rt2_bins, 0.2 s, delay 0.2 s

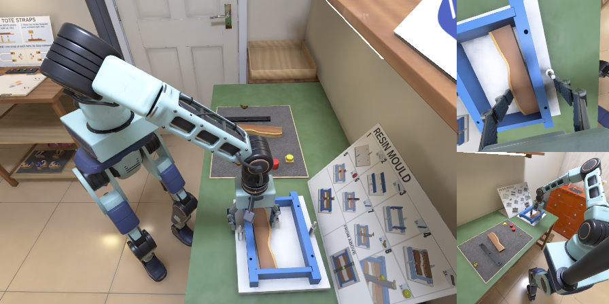R 552 81 49, 0 1 -100, -73 -68 -1, 100. Base. Camera 765 -234 709, -49 52 -70, 76 65 -4

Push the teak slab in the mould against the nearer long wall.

0 128 128 128 128 128 128 70 128 128 128
